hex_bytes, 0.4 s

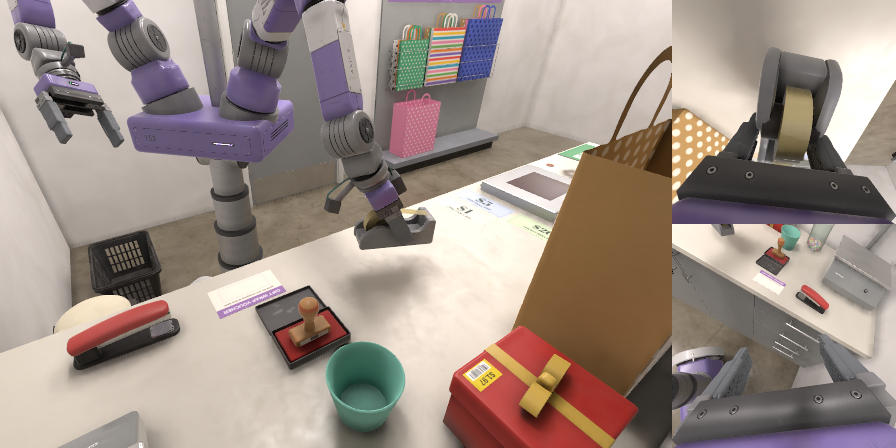R -482 233 683, 51 68 -52, -36 -38 -85, 94. L 130 383 592, 48 87 9, -18 0 98, 62. Camera 1366, 0 54 84, 100 -1 0

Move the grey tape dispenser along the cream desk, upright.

7FF800800800800800000B8066F72196A7F2A8788A
